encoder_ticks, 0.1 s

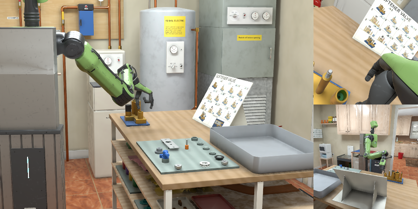R joints 20 38 91 -104 72, 485 -500 929, -2 -1 -100, 10 -99 1, 33, tips 15 14 124, 15 80 126, 6 44 74, -10 40 66. Torso joints 743. Base. Camera -1982 -385 1401, 98 -7 -18, -7 -100 0
2274,2485,3083,867,2873,33,15,14,124,15,80,126,6,44,74,-10,40,66,743,0,0,2048

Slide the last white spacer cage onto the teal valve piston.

2274,2485,3081,865,2877,33,15,14,124,14,80,126,6,44,75,-10,40,66,743,0,0,2003
